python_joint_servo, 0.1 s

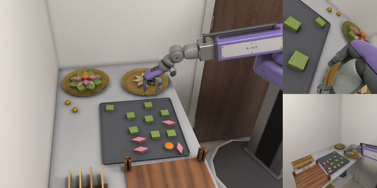R joints 32 78 45 0 -41 -1, 589 -313 882, -1 0 -100, 86 -51 -1, 25, tips 15 17 122, 15 78 123, 6 36 87, -8 32 78, -18 32 70. Torso joints 696. Camera 1209 662 1753, -40 -68 -61, -87 49 2
arm.servo_j([0.550, 1.355, 0.045, 0.003, -0.715, -0.018])
arm.gripper.move(0.025)
arm.move_thumb(0.015, 0.017, 0.122)
arm.move_index(0.015, 0.078, 0.123)
arm.move_middle(0.006, 0.036, 0.087)
arm.move_ring(-0.008, 0.032, 0.078)
arm.move_little(-0.018, 0.032, 0.070)
torso.move(0.696)

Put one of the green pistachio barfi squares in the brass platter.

arm.servo_j([0.504, 1.347, 0.049, 0.090, -0.706, -0.144])
arm.gripper.move(0.024)
arm.move_thumb(0.015, 0.018, 0.122)
arm.move_middle(0.006, 0.036, 0.086)
arm.move_ring(-0.008, 0.031, 0.077)
arm.move_little(-0.017, 0.033, 0.071)
